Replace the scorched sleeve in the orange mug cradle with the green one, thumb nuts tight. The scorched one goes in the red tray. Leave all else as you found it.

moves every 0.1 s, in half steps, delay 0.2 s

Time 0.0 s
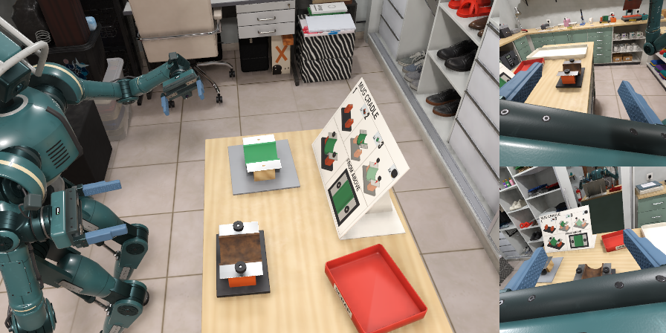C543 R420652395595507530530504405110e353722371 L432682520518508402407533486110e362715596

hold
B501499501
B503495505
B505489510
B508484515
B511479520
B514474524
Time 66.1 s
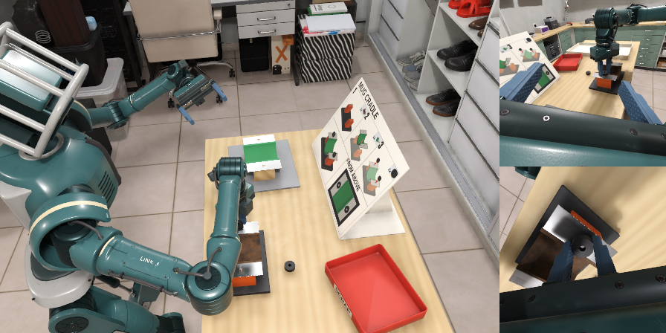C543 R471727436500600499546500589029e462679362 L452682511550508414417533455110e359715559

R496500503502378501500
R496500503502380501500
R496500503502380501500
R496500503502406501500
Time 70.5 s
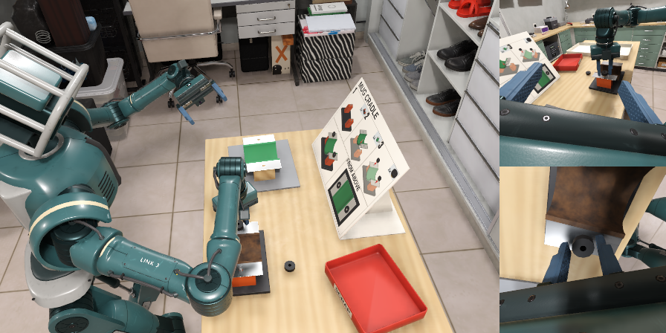C543 R471726437500600501415500447033e462681362 L452682511550508414417533454110e359715559

R500500500500492500500
R500500500500452500500
R500500500501408498500
R500500500501386498500e501492503
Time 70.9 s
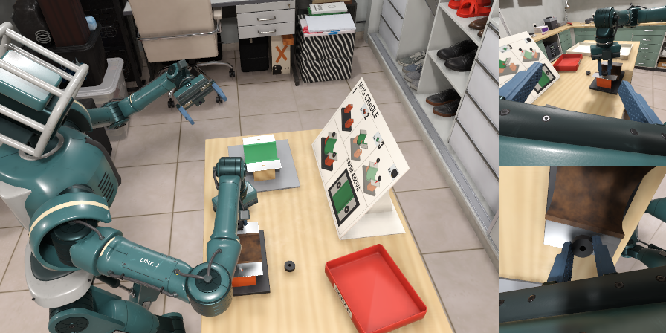C543 R470726436499600500416500445028e462681362 L452682511550508414417533454110e359715559

R502500501501382498500
R501500503501382498500
R501500503503380499500
R501500503503378499500
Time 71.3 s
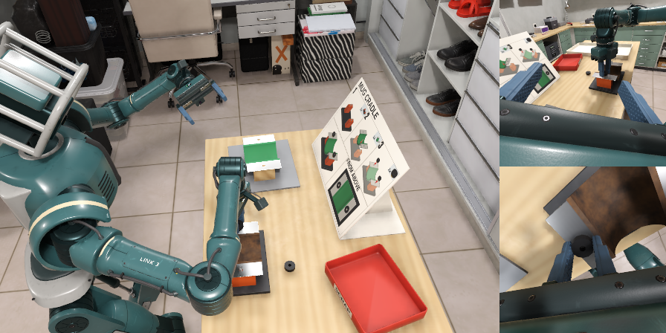C543 R470726436499600500475500403028e462680362 L452682511550508414417533455110e359715559

R501500503503380499500
R501500503503382499500e500494500
R500500504503382499500
R500500504504380500500
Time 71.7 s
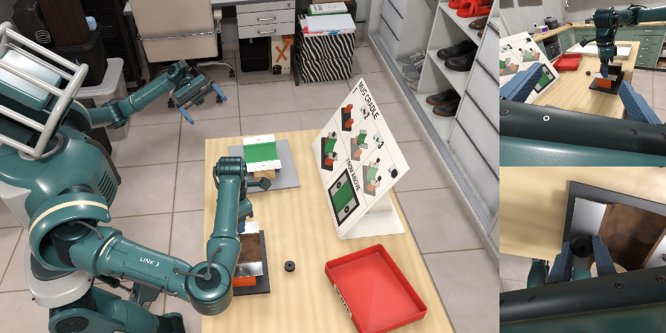C543 R470726436500600499558500419028e462680362 L452682511550508414417533455110e359715559

R500500504504380500500
R500500504504380500500
R500500504502382501500
R500500504502380501500e501494503
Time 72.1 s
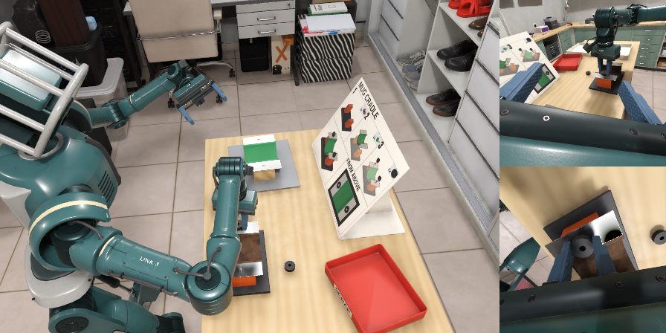C543 R471726436500600499600500491028e462679362 L452682511550508414417533455110e359715559

R497500505502382501500
R497500505502380501500
R497500505502380501500
R498500504502380501500
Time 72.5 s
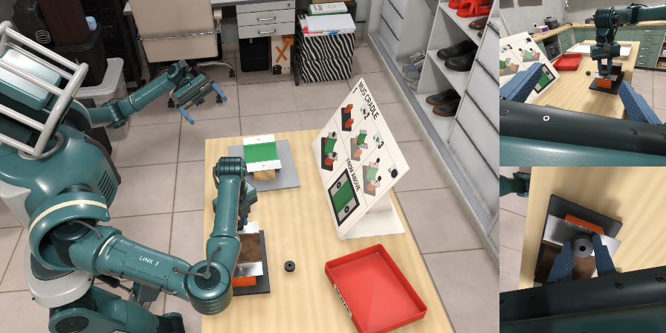C543 R471726436500600500571500570028e462678362 L452682511550508414417533455110e359714559

R496500503502380501500
R496500503502382501500
R496500503502380501500e501494503
R496500503502380501500
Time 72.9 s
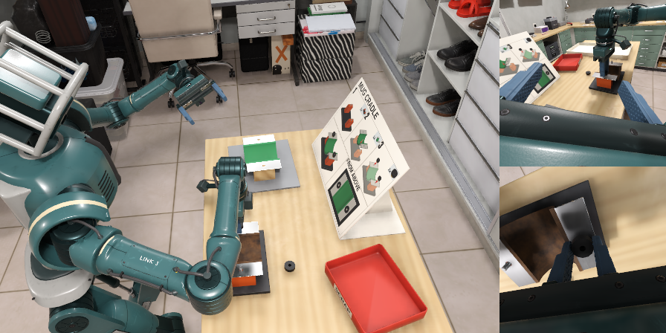C543 R471726436500600500493500600028e462678362 L452682511550508414417533454110e359714559

R497500501500390500500
R497496501500428500500
R497494501500472500500
hold
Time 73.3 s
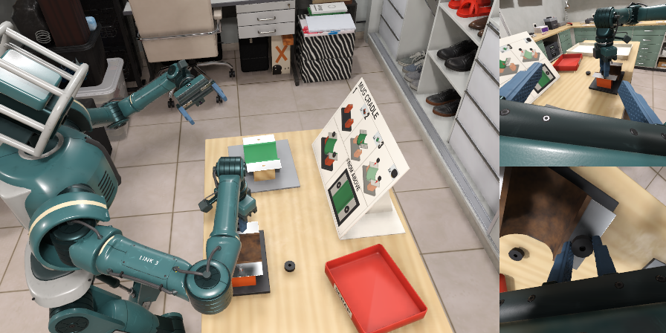C543 R471726436500600500421500561028e462678362 L452682511550508414417533454110e359715559

hold
hold
R499482502502516501500
R501466507501534503500
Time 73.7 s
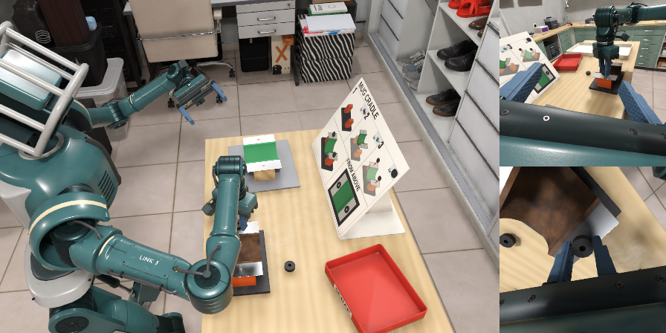C543 R471726436500600500414500551028e462678362 L452682511550508414417533454110e359715559

R506462532499560502500
R513474561499582502500
R520490587500596500500
R522508597500600500500e520494592
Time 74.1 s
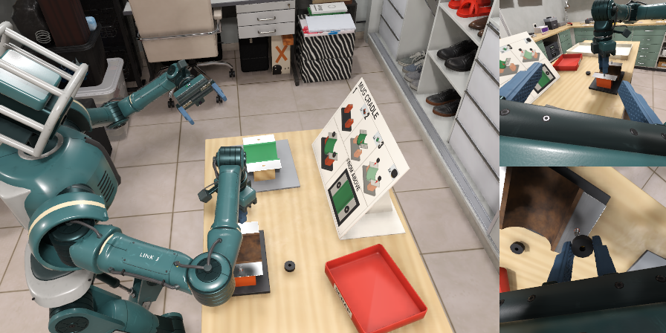C543 R471720441499600500434500575028e464676365 L452682511550508414417533455110e359715559

R518538583498600499500
R514566564500602500500
R509590539501600498500
R506598519500592500500
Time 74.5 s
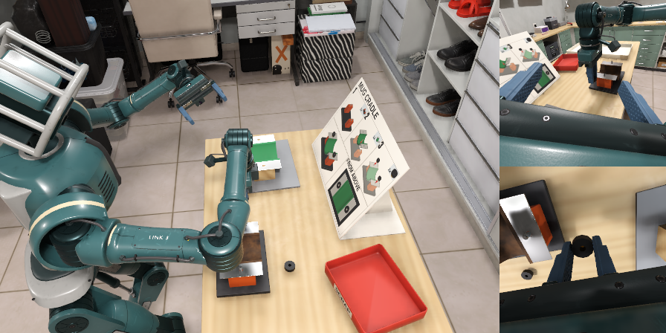C543 R475724459499600499500501600028e468675383 L452682511550508414417533454110e359715559

R503582506500572500500
R502560501500552500500
R500538500501534498500
R498526499501522498500
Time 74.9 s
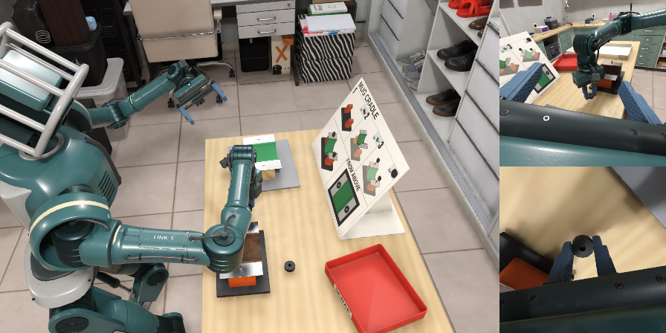C543 R476742463499600500556501583028e467684388 L452682511550508414417533454110e359715559

R498514499500512500500
hold
hold
R500506500500500500534
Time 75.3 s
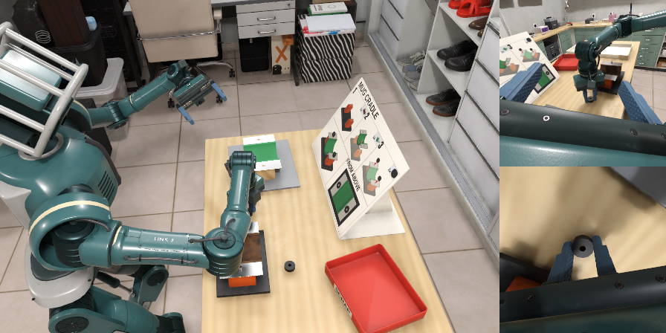C543 R476745463500600500568500574028e467687388 L452682511550508414417533454110e359715559

hold
hold
hold
hold
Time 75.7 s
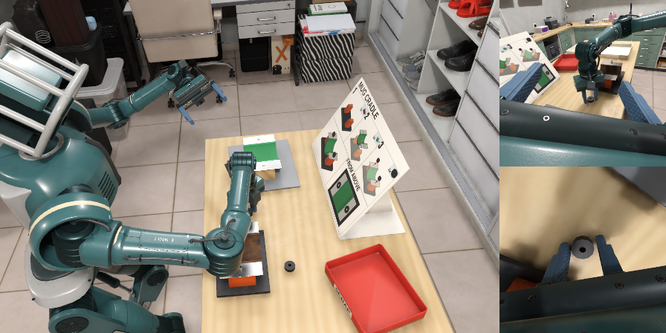C543 R476746463500600500568500573043e467687388 L452682511550508414417533454110e359715559

hold
R501498498500504500500
R501482498497524496500
R503462499497550494500
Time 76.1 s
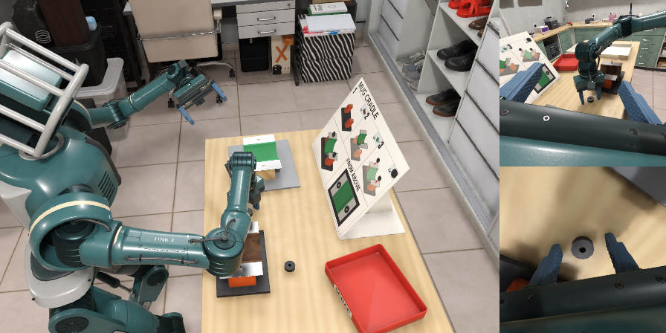C543 R476746463500600500568500573062e467687388 L452682511550508414417533454110e359715559

R502442501497576489500
R503432499498592486500
R501428494500600482500
R498434486502602483500
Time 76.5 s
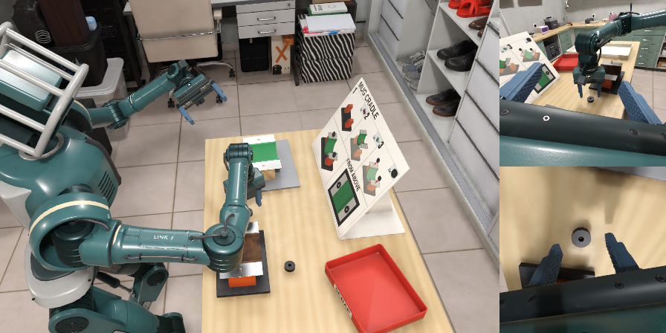C543 R477737463505600497592496540062e467684389 L452682511550508414417533454110e359715559

R490448472506602480500
R482462457507602479500e501466471
R477472445509602478500e501450462
R474478437512600477500e496456455
